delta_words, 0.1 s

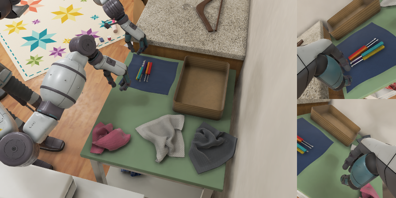R -143 939 892, 0 100 0, 99 0 -14, 16, tips 22 40 153, 30 76 155, 6 77 155. L -74 1013 1214, -1 100 0, -96 -1 29, 14, tips 22 -41 152, 30 -74 154, 6 -77 154. Camera 1079, 0 76 65, 100 1 0

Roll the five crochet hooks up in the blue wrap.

R right 3 down 7 away 31 tipaway 0 open 4t500497501i500502501m500501501 L left 1 down 4 tipaway 0 open 6t500504501i500496501m500499502
